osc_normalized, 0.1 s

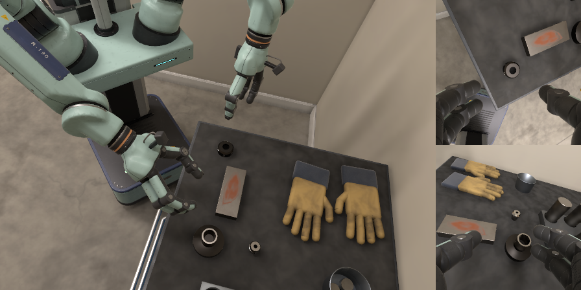R 728 -66 159, 66 48 -57, 69 -69 21, 73, tips 0 -51 176, 15 45 178, -15 45 178. L 574 175 172, 15 -24 -96, 44 -85 28, 84, tips 0 56 177, 15 -49 178, -15 -50 178. Camera 978 -207 816, -41 34 -85, 53 85 8

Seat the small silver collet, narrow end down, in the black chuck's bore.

[0.123, 0.067, -0.051, -0.012, -0.008, 0.012, 0.10, 0.000, 0.019, -0.001, 0.000, -0.019, -0.001, 0.000, -0.019, -0.001, 0.046, -0.053, -0.102, 0.050, 0.062, 0.128, 0.05, 0.000, -0.053, -0.007, 0.000, 0.035, 0.000, 0.000, 0.037, -0.006]
